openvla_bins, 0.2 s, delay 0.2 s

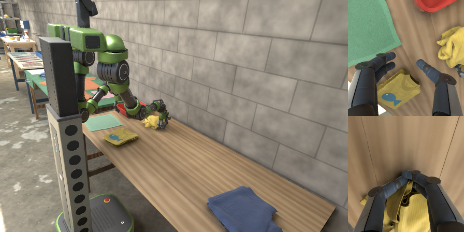R -92 98 1867, -8 92 39, -68 24 -69, 0, tips 0 -4 141, 12 0 142, -12 8 145. L -423 -51 1827, 6 87 50, 98 -13 12, 45, tips 0 31 146, 12 -30 147, -12 -30 147. Base. Camera 850, 7 -92 -39

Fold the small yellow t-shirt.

137 120 112 128 137 131 0 128 128 128 128 128 128 128 128 128 128 128 128 128 128 128 90 128 128 128 128 128 128 128 128 128 128 128 128
